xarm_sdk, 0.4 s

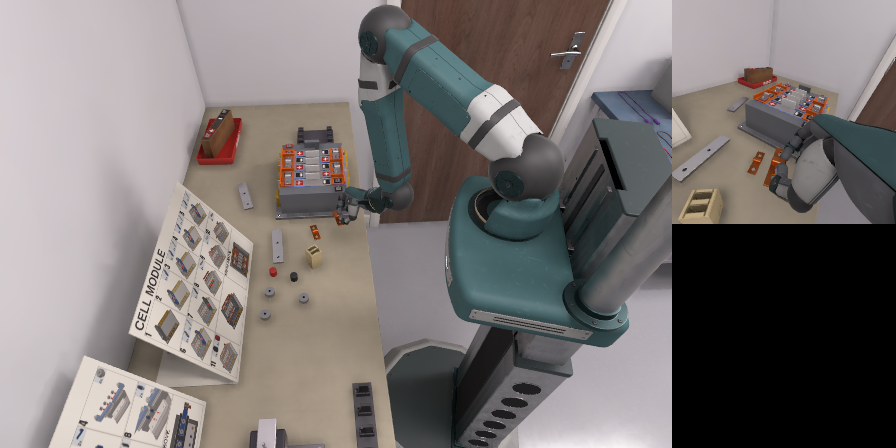R 420 -188 101, 47 20 -86, 39 -92 0, 0, tips 17 35 106, 19 56 108, 6 44 63. Base. Camera 244 579 936, 16 -65 -74, -97 -22 -1
arm.set_servo_cartesian([420.2, -188.2, 100.9, -179.8, -30.9, 23.1])
arm.set_gripper_position(2)
arm.move_thumb(17.5, 34.8, 105.8)
arm.move_index(18.8, 55.8, 108.0)
arm.move_middle(6.5, 44.2, 62.8)
base.move(0.0, 0.0, 0.0)

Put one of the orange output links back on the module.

arm.set_servo_cartesian([440.2, -278.5, 125.9, -179.9, -31.9, 14.4])
arm.set_gripper_position(0)
arm.move_thumb(18.4, 39.0, 103.9)
arm.move_index(19.6, 50.9, 105.5)
arm.move_middle(6.5, 44.3, 62.7)
base.move(0.1, 0.0, 0.0)
